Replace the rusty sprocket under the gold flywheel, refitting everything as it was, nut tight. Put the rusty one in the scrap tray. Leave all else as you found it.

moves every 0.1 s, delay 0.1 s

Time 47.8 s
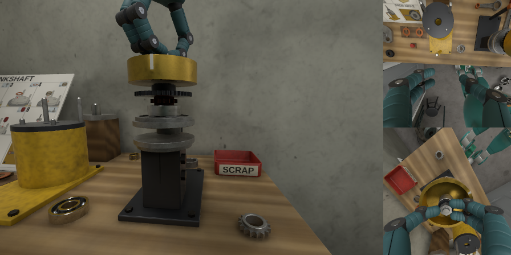C508 R495483317500600500441500419015t500480630i512510631m488513631e566422296 L436465302500600500599500489045t500532645i512469646m488469646e386428251 E495508

Rt500510496i500494496m500492497
Rt500516492i500490493m500487494
Rt500512493i500492494m500490495
R500502500500499500500t500513493i500490493m500488494
R500503500500497500500t500515491i500488491m500486492
R500504500500493500500t500517489i500486490m500484491
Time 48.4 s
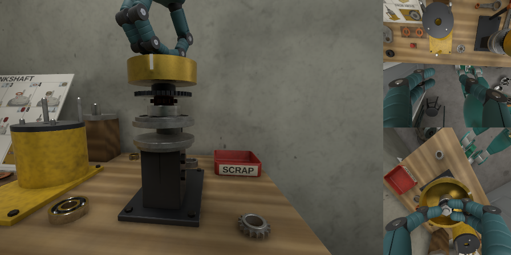C508 R495483317500600500443500418011t500483629i512509631m488512630e567422296 L436465302500600500599500489045t500532645i512469646m488469646e386428251 E495508

R501504500500487500500t500519488i500484489m500483490
R501503500500480499500t500521485i500482487m500481488
R501503500500473499500m500480488
R501503500500466499500
R501503500500459499500t500522485
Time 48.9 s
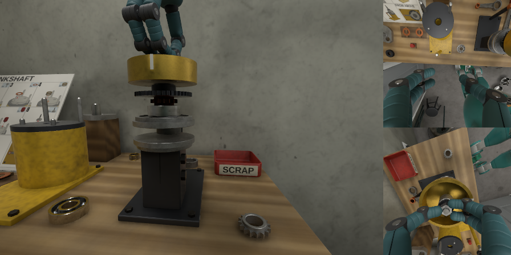C508 R495483317499600500473500404011t500483629i512509631m488512630e567424298 L436465302500600500599500489045t500532645i512469646m488469646e386428251 E495508

R501503500500451499500e501510506
R501503500500445499500
R501503500500442499500
R501502500500441499500
R500502500501441499500e500510505
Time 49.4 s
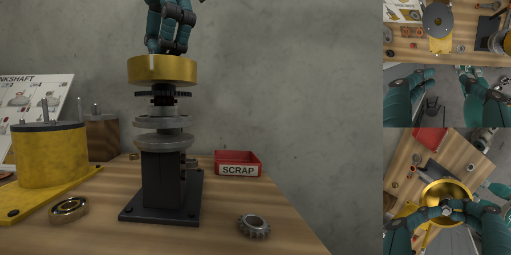C508 R496483317500600499570500428010t500483629i512509631m488512630e568431302 L436465302500600500599500489045t500532645i512469646m488469646e386428251 E495508

R500501500501441500500
R500500500500442500500
R500500500500442499500
R500500500501441499500
R500500500500442500500e499509504
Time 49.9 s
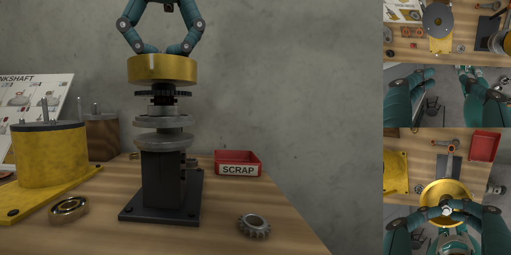C508 R496483318501600500596499527010t500483629i512509631m488512631e567437304 L436465302500600500599500489045t500532645i512469646m488469646e386428251 E495508

R500500500500442500500
R499500500500442500500
R499500500500442500500m500479486
R499500500500442500500
R499500500500442500500e500500500
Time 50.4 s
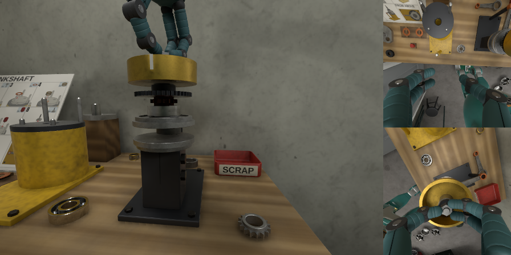C508 R495483318500600500523500597010t500484629i512509631m488512631e566442307 L436465302500600500599500489045t500532645i512469646m488469646e386428251 E495508

R499500500500442500500e502495498
R499500500500442500500
R499500500500443500500e500500500
R499500500500442499500e499497499
R499501499500446499500
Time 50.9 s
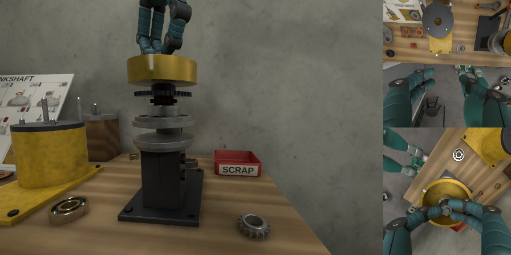C508 R495483318500600500426500567010t500484629i512509631m488512631e566441306 L436465302500600500599500489045t500532645i512469646m488469646e386428251 E495508

R499501500500466500500
R499501500500487500500
hold
hold
R501501500t500516489i500486490m500484489
R502501500499502500500t500506497i500495497m500494497
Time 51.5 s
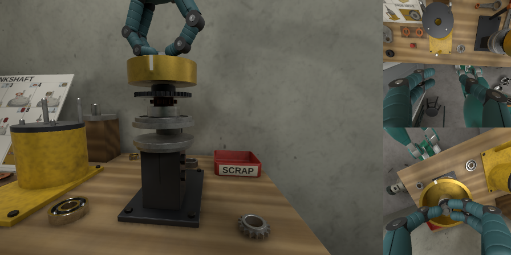C508 R495483318500600500409500542010t500484629i512509631m488512631e566443307 L436465302500600500599500489045t500532645i512469646m488469646e386428251 E495508

R502501500499504500500t500499500i500501500m500501500
R502501500500508500500t500498500i500502500m500502500
R501501500500526500500t500496500i500504500m500503500
R501501500500545500500t500495500i500504500m500504500e501489496
R501500501500555500500t500494500i500511500m500507500
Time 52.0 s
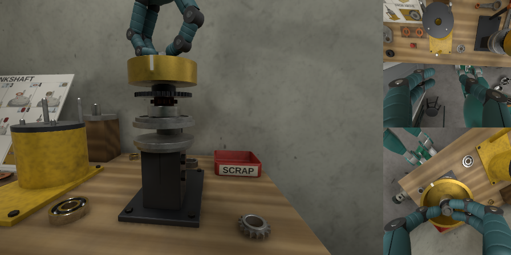C508 R495483317500600500430500572017t500480629i512513631m488516631e567441306 L436465302500600500599500489045t500532645i512469646m488469646e386428251 E495508

R501499501500557500500t500498500i500511499
R500499500500556501500m500503500
R500500500500556501500i500502499e501490496
R500500500500557501500i500499500
R500500500500557501500i500498500e502489495
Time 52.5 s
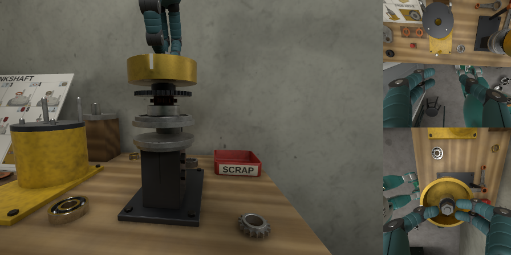C508 R496483317500600500527500596027t500478629i512522630m488521631e568435304 L436465302500600500599500489045t500532645i512469646m488469646e386428251 E495508

R500500500499557501500
R500500500499556500500e500488494
R500500500500556500500
R500500500500556500500
R500500500500556501500e499487493
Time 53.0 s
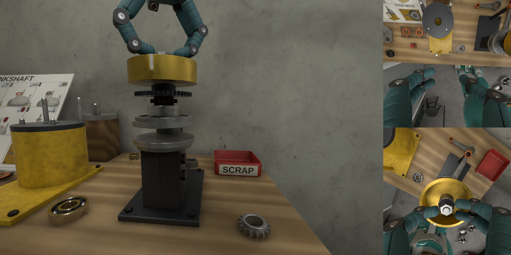C508 R495483317500600500594500535026t500478629i512521630m488520631e568430301 L436465302500600500599500489045t500532645i512469646m488469646e386428251 E495508

R500500501500556501500
R500499500500556500500
R500500500500556500500
R500500500500557500500e497486491
R500500500500557501500
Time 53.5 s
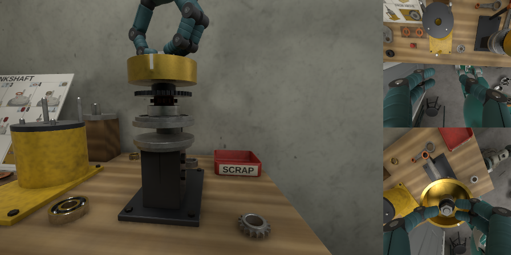C508 R495483317500600500571500430026t500478629i512521630m488520631e567423297 L436465302500600500599500489045t500532645i512469646m488469646e386428251 E495508

R500500500500556501500
R500500500500557500500
R500500500500556500500e494486490
R500500501500556500500e496490493
R500500500500556501500e498495496
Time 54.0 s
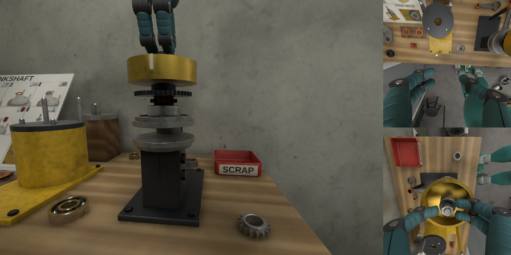C508 R495483318500600500476500403026t500478629i512521630m488520631e565416292 L436465302500600500599500489045t500532645i512469646m488469646e386428251 E495508

R500500500500557501500e500500500
R500500500500557500500
R500500501500556500500
R500500500500556501500
R500499500500553501500
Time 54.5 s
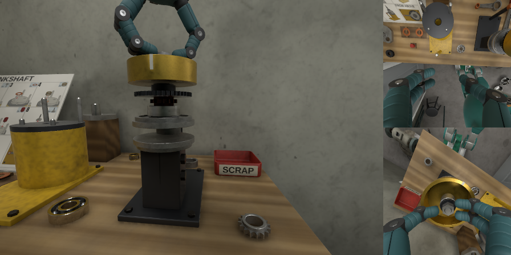C508 R495483318500600500404500473026t500478629i512521630m488520631e563413290 L436465302500600500599500489045t500532645i512469646m488469646e386428251 E495508

R500500500500533500500
R500501500500513500500
hold
hold
hold
hold
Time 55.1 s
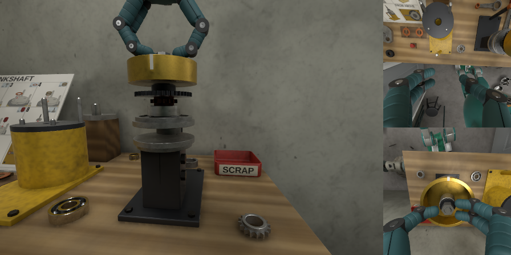C508 R495483317500600500400500502026t500478629i512521630m488520631e562411288 L436465302500600500599500489045t500532645i512469646m488469646e386428251 E495508

Rt500505500i500495500m500495499
R500499499500499500500
Rm500495500
R500500500500498500500t500503500i500495500m500495500
R500500500500498500500t500498500i500495500m500495500
R500500500500498500500i500495500m500495500
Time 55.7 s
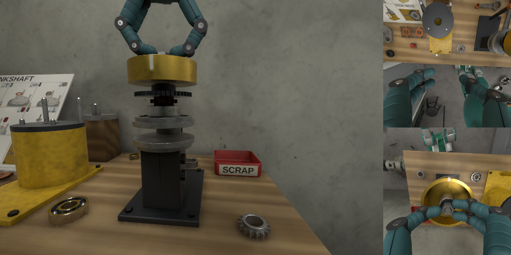C508 R495483317500600500400500500015t500483629i512515630m488515631e563411288 L436465302500600500599500489045t500532645i512469646m488469646e386428251 E495508

R500500500500495500500t500499500i500500499m500499500
R500500500500488500500t500503499i500499499m500499499
R500500500500470500500t500506498i500497498m500497498
R500500500500451499500t500505498
R500501500500442499500t500503499i500497499m500498499
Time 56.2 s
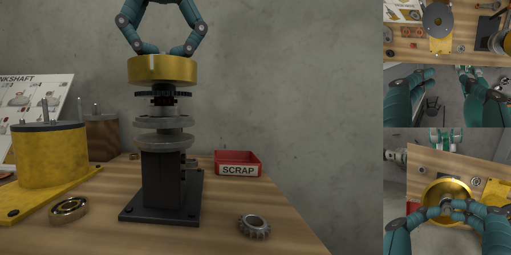C508 R495483317500600500405500467013t500483629i512514630m488512630e564414291 L436465302500600500599500489045t500532645i512469646m488469646e386428251 E495508

R500501499500440500500
R501500499500440500500t500503498i500496498m500497498e505512509
R500500499500440499500t500504498
R500501499500441499500i500495498
R500500499500440500500
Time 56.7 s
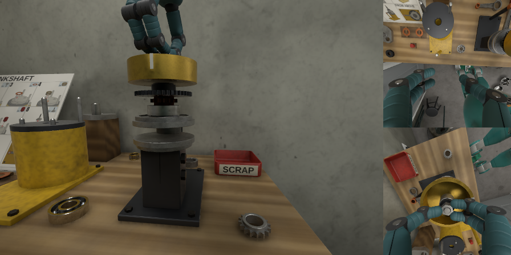C508 R495482317500600500486500401012t500483629i512514630m488512630e566422296 L436465302500600500599500489045t500532645i512469646m488469646e386428251 E495508

R501500499500439500500t500506498i500494498m500496499
R500500499500439499500e503512507
R500501499500440499500i500494497
R500501499500440500500
R500501500500441500500e501511506
